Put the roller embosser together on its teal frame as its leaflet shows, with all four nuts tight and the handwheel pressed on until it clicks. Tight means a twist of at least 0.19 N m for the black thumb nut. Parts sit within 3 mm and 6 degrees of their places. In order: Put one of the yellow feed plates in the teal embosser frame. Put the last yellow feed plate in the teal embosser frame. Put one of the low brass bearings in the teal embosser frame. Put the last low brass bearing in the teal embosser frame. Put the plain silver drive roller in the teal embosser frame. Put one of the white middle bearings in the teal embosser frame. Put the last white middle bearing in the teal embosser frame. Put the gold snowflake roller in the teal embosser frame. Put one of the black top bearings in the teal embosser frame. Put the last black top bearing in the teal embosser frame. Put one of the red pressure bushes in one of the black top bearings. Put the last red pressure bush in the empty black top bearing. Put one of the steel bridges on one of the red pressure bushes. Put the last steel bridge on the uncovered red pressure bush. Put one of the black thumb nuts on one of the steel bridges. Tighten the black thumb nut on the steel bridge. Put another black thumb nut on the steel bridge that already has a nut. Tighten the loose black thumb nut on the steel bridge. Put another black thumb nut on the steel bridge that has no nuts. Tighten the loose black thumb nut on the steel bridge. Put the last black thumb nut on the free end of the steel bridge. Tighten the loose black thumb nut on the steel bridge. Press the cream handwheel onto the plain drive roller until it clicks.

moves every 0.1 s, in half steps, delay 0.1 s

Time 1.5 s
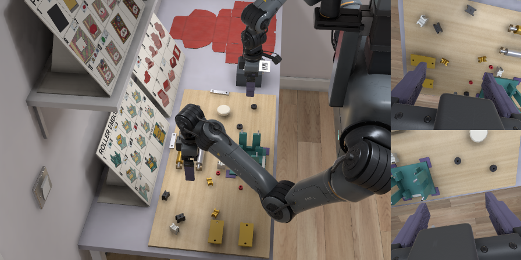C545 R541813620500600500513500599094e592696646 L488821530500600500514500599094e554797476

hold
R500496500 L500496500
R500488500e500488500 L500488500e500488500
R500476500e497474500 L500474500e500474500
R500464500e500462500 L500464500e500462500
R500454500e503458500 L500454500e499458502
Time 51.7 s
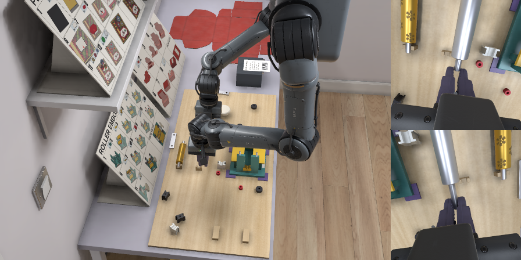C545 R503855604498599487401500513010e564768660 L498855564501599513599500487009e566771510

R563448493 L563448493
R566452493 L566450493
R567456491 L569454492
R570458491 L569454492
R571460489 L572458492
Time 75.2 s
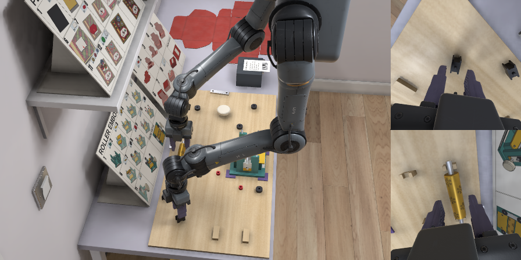C545 R475861587500600500401500514042e537765633 L475861514501600500459500591032e559772518

hold
R500512500
R499526502499500502500
R500530500
R502528501
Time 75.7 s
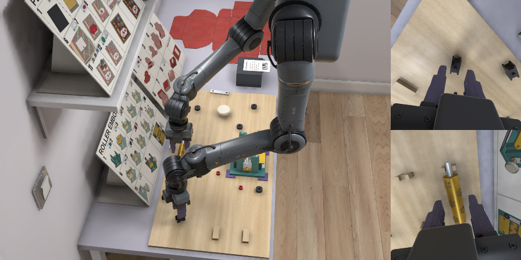C545 R475864587500600500401500513042e536765633 L475860514500600500459500591032e559772518

R500520500
R499512502
R500506500
hold
hold
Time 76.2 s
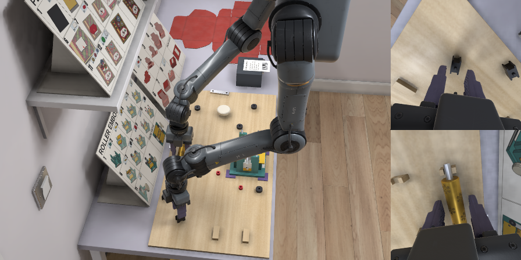C545 R475868587500600500401500513042e534764631 L475860514500600500459500591032e559772518

hold
R500500500500500500460
R500500500500500500460
R500500500500500500460
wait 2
R500500500500500500468
hold
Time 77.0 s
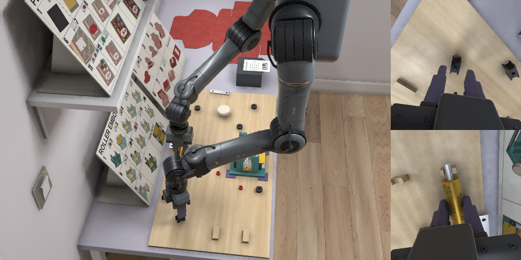C545 R475868587500600500401500513026e534764631 L475860514500600500459500591032e559772518

hold
R501496498
R504474498
R515448497
R546432494
R579424490
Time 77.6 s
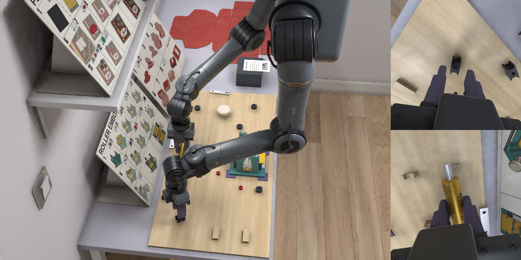C545 R478861587500600500401500514025e538766634 L475860514500600500459500591032e559772518

R601428488
R610436487 L500500500
R614442486
R615444484
R618450484500498497500
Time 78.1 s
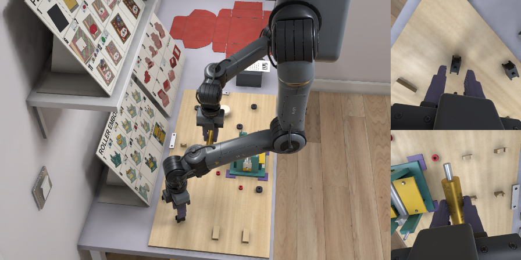C545 R506843583499600500401499514025e566772641 L475860514501600500459500591032e559772518

R618458484
R613470483
R601486485
R566516490
R532544493
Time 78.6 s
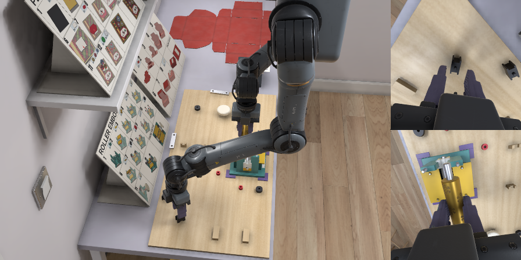C545 R536835579500600500401500513025e584770649 L475860514501600500459500591032e559772518

R510550498
R503540500
R500522500
hold
R500498500
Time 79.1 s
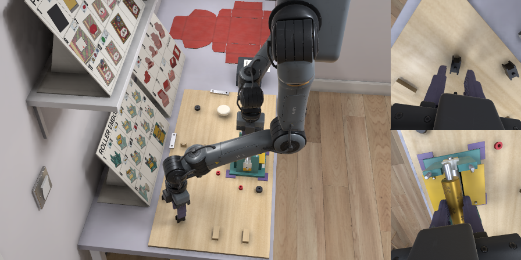C545 R538845579501600500401501513025e576770655 L475860514500600500459500591032e559772518

hold
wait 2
R497506500500502500500
R497514500
R499520502
R500526500499500502500
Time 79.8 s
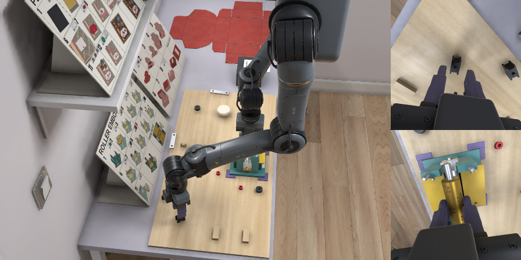C545 R538847579501600500401501514025e575770655 L475860514500600500459500591032e559772518

R500526500
R500524500
R500518500
R498512499
R500510500
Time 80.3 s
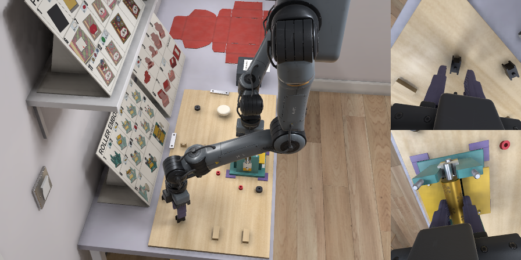C545 R538854579500600499401500514025e569770657 L475860514500600500459500591032e559772518

R500506500
hold
hold
R500502500500500500515 L500512500
R500502500500500500511 L501524498
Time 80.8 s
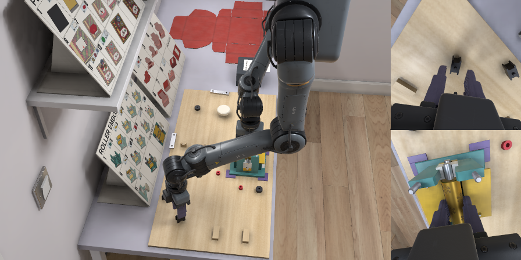C545 R538856579500600499401500514025e568770656 L475860514500600500459500591032e559772518

L501528498
L500528500
L502522501
L502512501
L500506500
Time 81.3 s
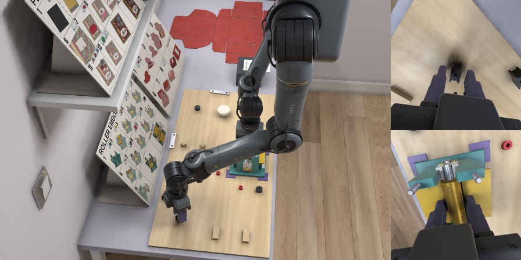C545 R538856579500600500401500514036e568770656 L476867514501600500459500591032e556772519

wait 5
L500500500500500500468
hold
hold
hold
hold
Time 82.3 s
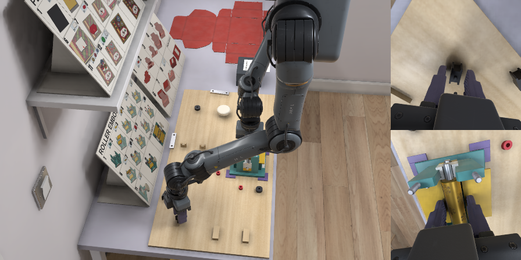C545 R538856579500600499401500514036e568770656 L476868514500600500459500591032e556772519

hold
hold
hold
R500486500 L503488503500502500500
R500462500 L509466508500504500500
R500440503500502500500 L530448523500510500500
